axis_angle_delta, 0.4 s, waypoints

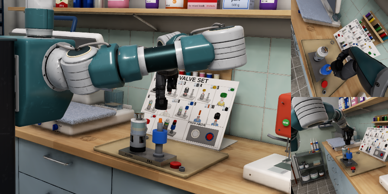R 486 -104 226, 1 0 -100, 77 64 1, 35, tips 16 21 124, 23 71 125, 6 72 125, -10 42 56, -22 41 51. Base. Camera -618 -881 469, 78 60 -17, 61 -79 4

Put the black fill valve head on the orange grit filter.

position: 0.0 0.1 -3.3; rotation: 0.32 0.95 0.05 0.5; gripper: 2.1; thumb: 0.1 1.5 -0.3; index: -0.1 -0.6 -0.1; middle: 0.0 -0.8 -0.2; ring: 0.0 0.0 0.0; little: 0.1 -0.1 0.0
base: 0.0 0.0 0.0
